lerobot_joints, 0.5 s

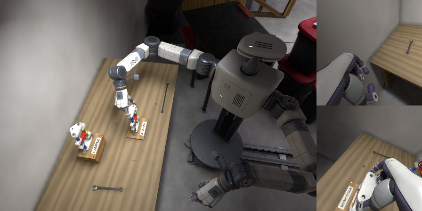R joints 94 77 -83 91 118 -70 -15, 522 -377 214, -16 25 -95, 84 54 0, 55, tips 16 0 125, 15 93 126, 7 45 63, -10 43 56, -22 42 51. L joints 95 46 -76 96 77 -67 57, 632 138 278, 2 -36 -93, -100 4 -4, 14, tips 17 -26 107, 17 -68 108, 6 -43 74, -10 -40 66, -22 -39 60. Torso joints 605. Base. Camera 840 169 1157, -39 -40 -83, -68 73 -4
{"right_j1.pos": 94.3, "right_j2.pos": 77.3, "right_j3.pos": -83.4, "right_j4.pos": 91.3, "right_j5.pos": 117.7, "right_j6.pos": -69.9, "right_j7.pos": -15.0, "right_grip.pos": 57, "right_thumb_x.pos": 15.8, "right_thumb_y.pos": -0.3, "right_thumb_z.pos": 125.0, "right_index_x.pos": 14.5, "right_index_y.pos": 93.2, "right_index_z.pos": 125.7, "right_middle_x.pos": 6.6, "right_middle_y.pos": 45.1, "right_middle_z.pos": 62.8, "right_ring_x.pos": -10.3, "right_ring_y.pos": 42.9, "right_ring_z.pos": 56.1, "right_little_x.pos": -22.2, "right_little_y.pos": 41.6, "right_little_z.pos": 50.6, "left_j1.pos": 95.0, "left_j2.pos": 45.6, "left_j3.pos": -75.6, "left_j4.pos": 96.0, "left_j5.pos": 77.3, "left_j6.pos": -67.4, "left_j7.pos": 57.2, "left_grip.pos": 15, "left_thumb_x.pos": 17.4, "left_thumb_y.pos": -26.5, "left_thumb_z.pos": 106.7, "left_index_x.pos": 17.2, "left_index_y.pos": -67.6, "left_index_z.pos": 107.8, "left_middle_x.pos": 6.4, "left_middle_y.pos": -43.4, "left_middle_z.pos": 74.0, "left_ring_x.pos": -10.1, "left_ring_y.pos": -39.9, "left_ring_z.pos": 66.2, "left_little_x.pos": -21.7, "left_little_y.pos": -38.8, "left_little_z.pos": 59.7, "t1.pos": 605.4, "forward.pos": 0.0, "left.pos": 0.0, "turn_left.pos": 0.0}

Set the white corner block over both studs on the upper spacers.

{"right_j1.pos": 92.8, "right_j2.pos": 77.7, "right_j3.pos": -83.8, "right_j4.pos": 91.8, "right_j5.pos": 117.7, "right_j6.pos": -68.2, "right_j7.pos": -15.8, "right_grip.pos": 41, "right_thumb_x.pos": 15.2, "right_thumb_y.pos": 14.6, "right_thumb_z.pos": 126.0, "right_index_x.pos": 15.9, "right_index_y.pos": 79.6, "right_index_z.pos": 126.7, "right_middle_x.pos": 6.6, "right_middle_y.pos": 44.6, "right_middle_z.pos": 63.4, "right_ring_x.pos": -10.6, "right_ring_y.pos": 42.4, "right_ring_z.pos": 55.7, "right_little_x.pos": -21.7, "right_little_y.pos": 41.6, "right_little_z.pos": 50.9, "left_j1.pos": 95.0, "left_j2.pos": 45.6, "left_j3.pos": -75.6, "left_j4.pos": 96.0, "left_j5.pos": 77.2, "left_j6.pos": -67.4, "left_j7.pos": 57.3, "left_grip.pos": 15, "left_thumb_x.pos": 17.2, "left_thumb_y.pos": -26.0, "left_thumb_z.pos": 106.5, "left_index_x.pos": 17.1, "left_index_y.pos": -67.7, "left_index_z.pos": 107.5, "left_middle_x.pos": 6.4, "left_middle_y.pos": -43.5, "left_middle_z.pos": 74.2, "left_ring_x.pos": -10.2, "left_ring_y.pos": -39.8, "left_ring_z.pos": 66.2, "left_little_x.pos": -21.4, "left_little_y.pos": -38.8, "left_little_z.pos": 59.7, "t1.pos": 605.4, "forward.pos": 0.0, "left.pos": 0.0, "turn_left.pos": 0.0}
